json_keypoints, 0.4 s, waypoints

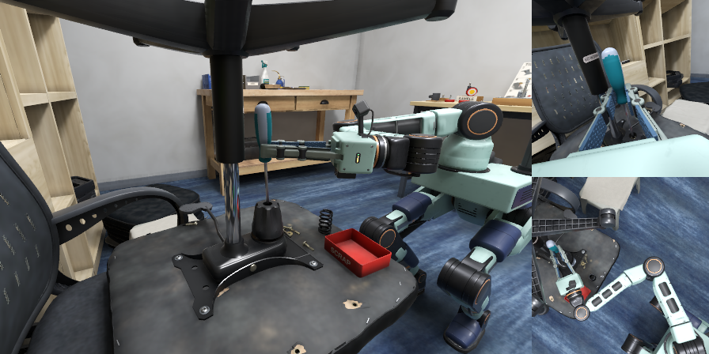R 703 -31 775, 85 -53 1, -53 -85 1, 21. Base. Camera 942 390 886, -45 -83 -33, -88 47 0
{"arm": {"points": [600.8, 31.5, 773.3, 713.8, -13.9, 774.7, 692.1, -49.0, 775.1]}, "base": [0.0, 0.0, 0.000]}

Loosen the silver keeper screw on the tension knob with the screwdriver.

{"arm": {"points": [602.5, 32.6, 772.1, 709.7, -22.2, 773.1, 699.1, -39.2, 773.3]}, "base": [0.4, -0.2, 0.000]}
